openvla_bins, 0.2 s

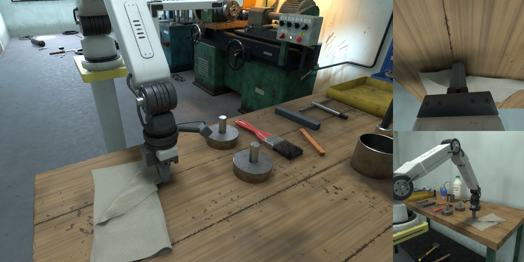R -71 100 543, 0 84 54, 52 46 -72, 0. Camera 379, -1 -86 -52

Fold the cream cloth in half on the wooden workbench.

129 122 124 127 128 128 3
